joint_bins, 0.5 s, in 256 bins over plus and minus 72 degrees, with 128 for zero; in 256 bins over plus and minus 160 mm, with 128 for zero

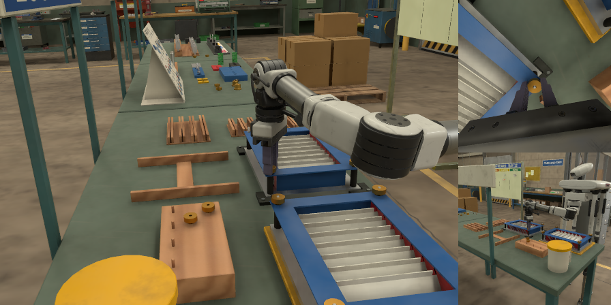R joints -25 94 81 103 85 99 134, 686 -217 82, 0 1 -100, 54 84 1, 25. Torso joints 677. Base. Camera 897 719 488, -11 -93 -36, -99 13 -3

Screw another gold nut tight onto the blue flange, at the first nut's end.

128 128 128 128 128 128 128 93 128 128 128 128
